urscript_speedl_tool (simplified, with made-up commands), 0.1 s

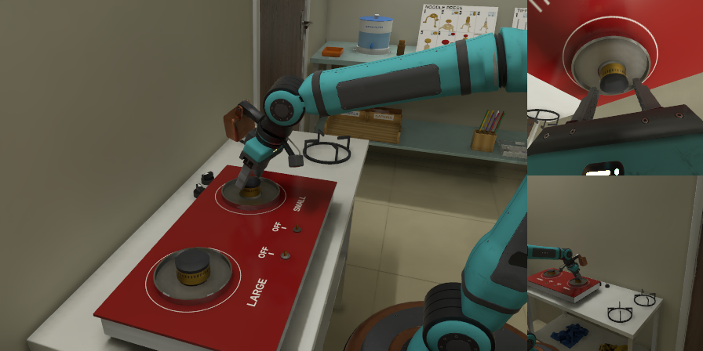R -30 472 866, -36 91 23, -55 0 -84, 62. Camera 593, 0 47 88, 100 0 0

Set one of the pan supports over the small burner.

speedl(in_tool([-0.030, -0.003, -0.062, 0.00, 0.00, 0.00]), a=5)
rq_move(112)
